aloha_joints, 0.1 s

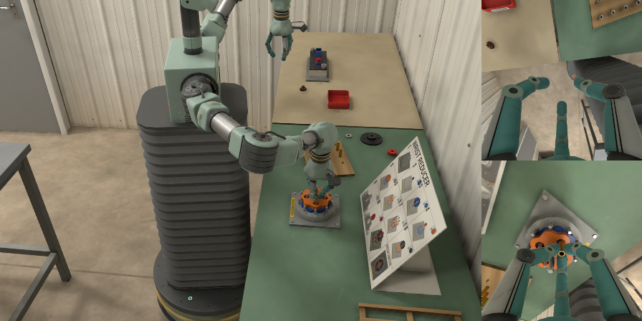R joints 100 66 -113 115 -118 90 25, 416 -356 958, -1 1 -100, -100 5 1, 6, tips 0 -11 146, 10 5 146, -10 6 146. L joints 142 52 -118 124 -90 104 -46, 354 250 1196, 0 0 -100, 22 -97 0, 45, tips 0 31 147, 27 -15 147, -27 -15 147. Torso joints 425. Base. Camera 169 -1532 1965, 0 81 -59, 100 -3 -4
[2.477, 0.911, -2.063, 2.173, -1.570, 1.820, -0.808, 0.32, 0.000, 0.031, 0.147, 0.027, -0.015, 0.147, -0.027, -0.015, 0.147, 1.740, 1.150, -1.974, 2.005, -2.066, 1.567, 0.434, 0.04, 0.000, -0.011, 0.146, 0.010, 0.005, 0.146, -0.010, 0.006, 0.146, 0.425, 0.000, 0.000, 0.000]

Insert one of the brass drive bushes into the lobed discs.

[2.475, 0.912, -2.064, 2.175, -1.572, 1.817, -0.806, 0.32, 0.000, 0.031, 0.147, 0.027, -0.016, 0.147, -0.027, -0.015, 0.147, 1.727, 1.145, -1.988, 2.001, -2.069, 1.538, 0.449, 0.00, 0.000, 0.000, 0.141, -0.003, -0.002, 0.139, 0.003, -0.002, 0.139, 0.427, 0.000, 0.000, 0.000]
